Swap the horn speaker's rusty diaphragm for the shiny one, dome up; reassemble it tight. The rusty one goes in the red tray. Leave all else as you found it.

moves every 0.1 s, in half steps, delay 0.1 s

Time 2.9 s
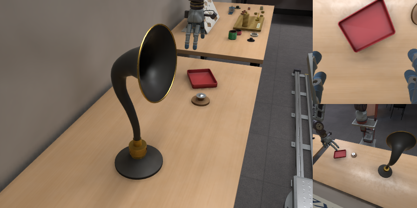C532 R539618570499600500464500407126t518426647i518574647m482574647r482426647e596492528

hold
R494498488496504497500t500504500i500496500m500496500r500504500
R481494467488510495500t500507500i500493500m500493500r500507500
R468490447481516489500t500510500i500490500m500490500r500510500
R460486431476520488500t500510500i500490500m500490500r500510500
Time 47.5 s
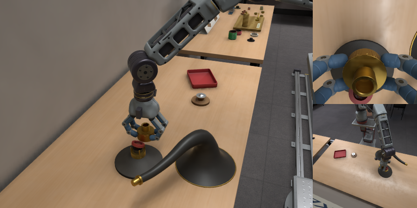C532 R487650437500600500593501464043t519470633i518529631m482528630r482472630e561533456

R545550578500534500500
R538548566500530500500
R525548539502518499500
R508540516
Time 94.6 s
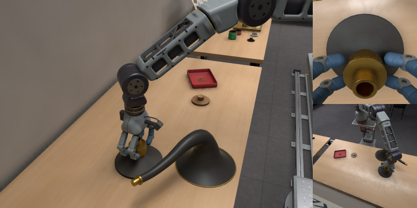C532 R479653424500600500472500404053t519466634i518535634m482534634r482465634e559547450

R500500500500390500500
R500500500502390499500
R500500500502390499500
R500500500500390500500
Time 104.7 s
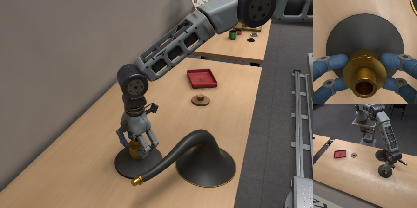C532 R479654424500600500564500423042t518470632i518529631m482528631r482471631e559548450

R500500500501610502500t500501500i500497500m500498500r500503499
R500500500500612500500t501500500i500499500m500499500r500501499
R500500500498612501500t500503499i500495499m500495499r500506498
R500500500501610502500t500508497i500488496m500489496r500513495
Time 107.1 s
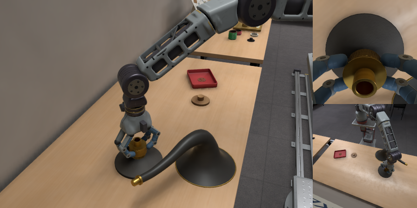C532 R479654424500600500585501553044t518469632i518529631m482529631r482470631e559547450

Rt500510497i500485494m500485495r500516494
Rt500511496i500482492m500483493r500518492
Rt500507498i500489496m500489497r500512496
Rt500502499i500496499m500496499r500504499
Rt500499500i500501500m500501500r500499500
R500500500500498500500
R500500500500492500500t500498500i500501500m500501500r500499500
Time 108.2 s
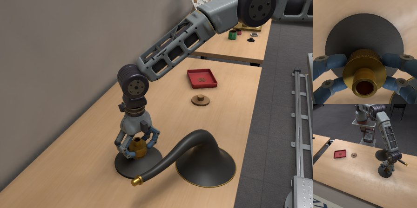C532 R479654424500600500576500565047t518468632i518531631m482530631r482469632e559547450

R500500500499398498500m500502502r500498501
R500500500499396498500t500500499
R500500500500396500500
R500500500500396500500
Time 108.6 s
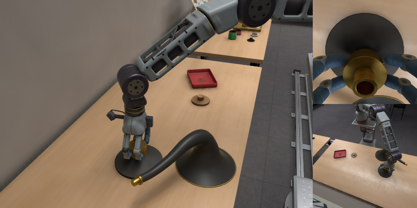C532 R479654424500600500514500599054t518465634i518535634m482535634r482465634e559548450

R500500500500396500500
R500500500500396500500
R500498500500394500500
R500500500501394497500
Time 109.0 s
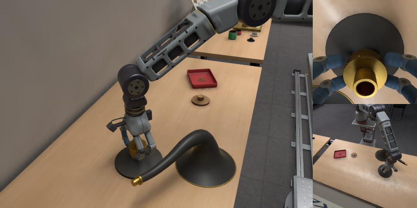C532 R479654424499600500433500574054t518465634i518535634m482534634r482465634e559547450

R500500500501396497500
R500502500500396500500
R500500500500396500500
R500500500499396498500
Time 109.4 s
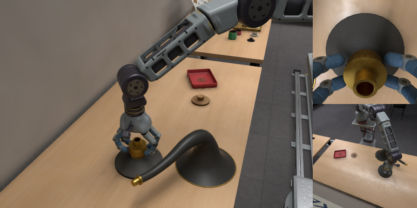C532 R479654424500600500401500515054t518465634i518535634m482534634r482465634e559548450

R500500500499396498500
R498500501500396500500
R500500500500396500500
R500500500500396500500
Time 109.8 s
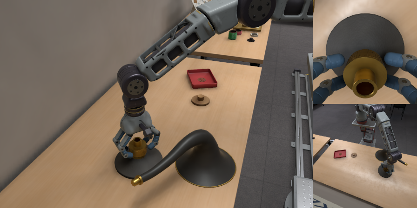C532 R479654424500600500419500442054t518465634i518535634m482534634r482465634e559548450

R500500500500396500500
R500500500502394499500
R500500500501394497500
R500500500499396498500
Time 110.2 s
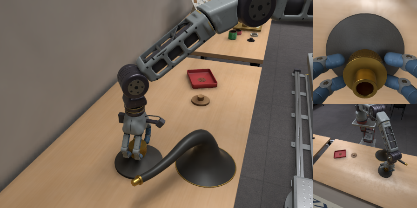C532 R479654424500600500483500401054t518465634i518535634m482534634r482465634e559548450

R500500500500396500500
R500500500500396500500
R500500500500396500500
R500500500500404500500
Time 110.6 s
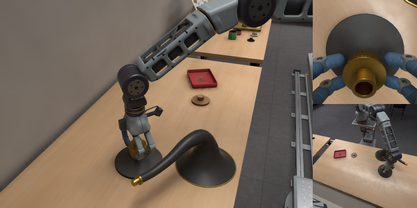C532 R479654423500600500557500418054t518465634i518535634m482534634r482465634e559548450

R500498500500440500500
R500500500
hold
R500500500500500500500
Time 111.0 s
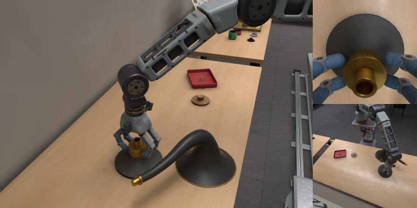C532 R479654424500600500588500452054t518465634i518535634m482534634r482465634e559547450

R500500500
hold
Rt500502498i500498498m500498498r500502498
Rt500506497i500495496m500495497r500506497
Rt500509497i500491496m500492497r500509497
R500500500500502500500t500509498i500496498m500496498r500504498
R500500500500506500500t500496502i500496499m500497499
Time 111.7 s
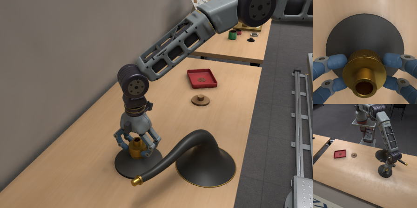C532 R479654424500600500588500452044t518470631i518530631m482530631r482470631e559547450

R500504500500518500500t500499501i500493498m500492497r500508497
R500508500500536500500t500509497i500480491m500479491r500520491
R500508500500564500500t500520492i500471484m500470483r500531483
R500506500500590500500t500521491i500469481m500468481r500533480
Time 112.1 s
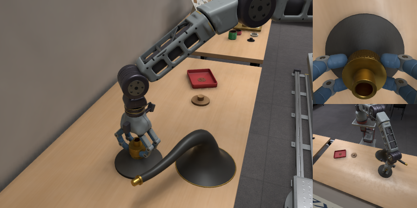C532 R479654423500600500580500440042t518470632i518528630m482528630r482471630e559548450

R500508500500600500500i500469482
R500508500500602500500
R500508500500602500500
R501510502500600500500
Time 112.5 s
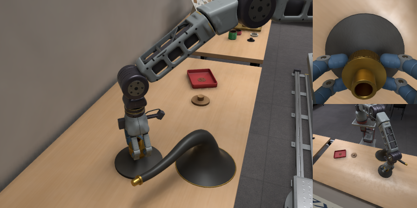C532 R479654423500600500523500403042t519470632i518528630m482528630r482471630e559548450

R501510502500590500500
R501510502500574500500
R501512502500554500500
R501512502500538500500
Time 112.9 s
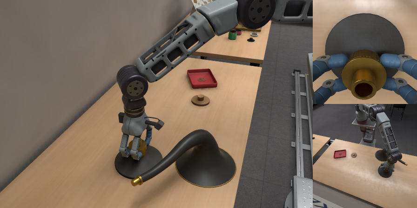C532 R479654423500600500459500409042t519470632i518528630m482528630r482471630e559549450

R501512502500522500500
hold
hold
R501512502500526500500
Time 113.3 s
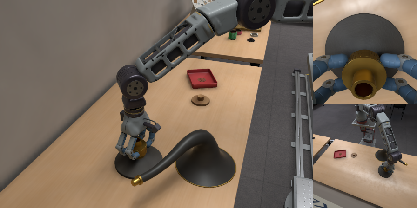C532 R479654423500600500444500417042t519470632i518528630m482528630r482471630e559549450

R501512502501548502500
R503512501501538502500
hold
hold
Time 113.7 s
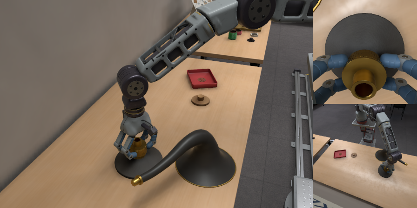C532 R479654423500600500427500432042t519470632i518528630m482528630r482471630e559549450

hold
R501512502500526500500
R501512502500548500500
R503512501500538500500
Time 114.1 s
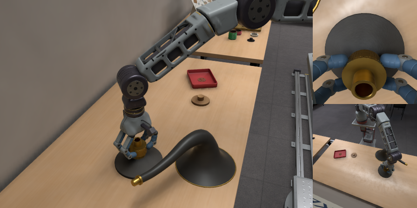C532 R479654423500600500421500438042t519470632i518528630m482528630r482471630e559549450

hold
hold
hold
R503512501501528502500
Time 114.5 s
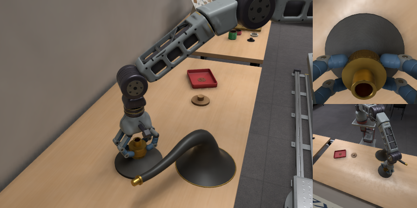C532 R479654423500600500413500452042t519470632i518528630m482528630r482471630e559549450

R503512501501550502500
R503512501500538500500
hold
hold
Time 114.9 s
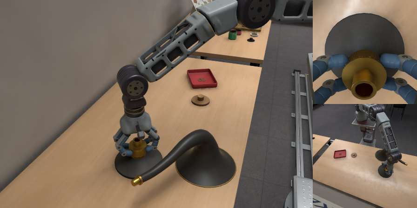C532 R479654424500600500404500473042t519470632i518528630m482528630r482471630e559549450

R502512499500528500500
R502512499500550500500
R503512501501538502500
R503512501503516501500
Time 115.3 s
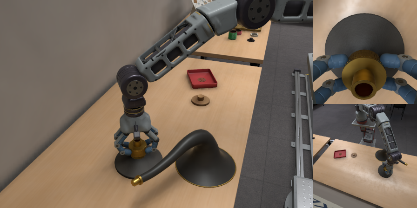C532 R479654424500600499400500493042t519470632i518528630m482528630r482471630e559549450

hold
R502512499500504500500
hold
hold
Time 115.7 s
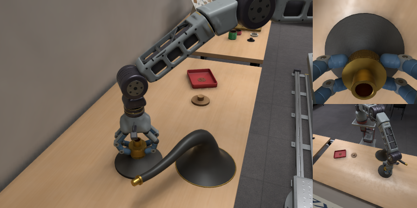C532 R479654424500600500400500496042t519470632i518528630m482528630r482471630e559549450

Rt500518493i500473486m500473486r500529485
Rt500512499i500476493m500476492r500526491
Rt500496512i500495512m500495511r500507511
Rt500470517i500527520m500527520r500475520
Rt500463512i500546514m500546514r500458514
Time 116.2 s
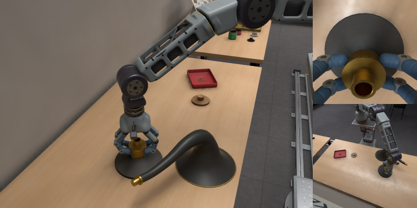C532 R479654424500600500400500497040t519470635i518526633m482527633r482470633e559549450

Rt500463503i500543505r500459505
hold
Ri500509498m500509498r500491498
Rt499497499m500504499
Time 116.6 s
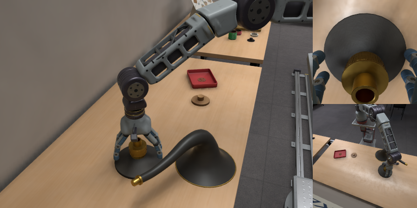C532 R479656423500600500400500497125t519429647i518570647m482570648r482429647e559550450

R500498500t499503500i500499500m500500499r500501500
R500484500t500507500i500494500m500495500r500506500
R500466500t500510500i500491500m500491500r500509500
R500444500t500511500i500490500m500490500r500510500
